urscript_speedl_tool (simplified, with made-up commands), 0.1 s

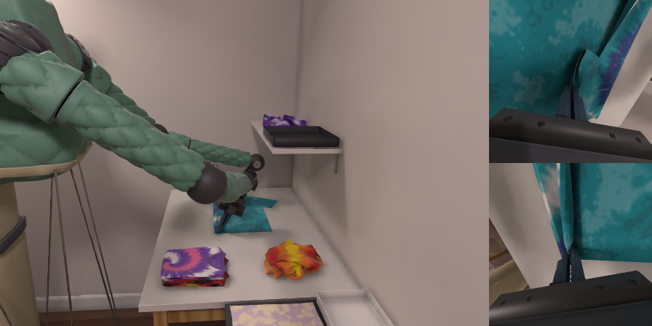R -85 663 1356, -42 91 -5, 90 42 9, 4. L -21 663 1671, -42 91 -4, -90 -42 -9, 3. Base. Camera 1472, 1 27 96, 100 -2 0

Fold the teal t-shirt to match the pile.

right: speedl(in_tool([0.000, 0.003, -0.014, 0.00, 0.00, 0.00]), a=5)
right: rq_move(208)
left: speedl(in_tool([0.001, -0.006, -0.010, 0.00, 0.00, 0.00]), a=5)
left: rq_move(212)
set_base([0.000, 0.000, 0.00])
